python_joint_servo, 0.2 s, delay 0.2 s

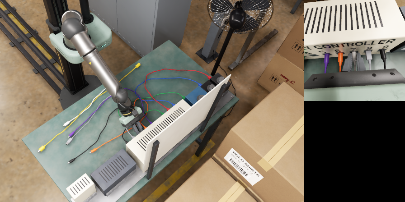R joints 32 46 28 90 -52 9 30, 749 -129 959, 67 0 -74, 0 -100 0, 11. Torso joints 541. Camera 1180 -584 2336, -33 39 -86, 68 73 7
arm.servo_j([0.555, 0.808, 0.486, 1.577, -0.911, 0.156, 0.523])
arm.gripper.move(0.011)
torso.move(0.541)

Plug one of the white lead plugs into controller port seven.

arm.servo_j([0.528, 0.798, 0.442, 1.589, -0.915, 0.112, 0.549])
arm.gripper.move(0.026)
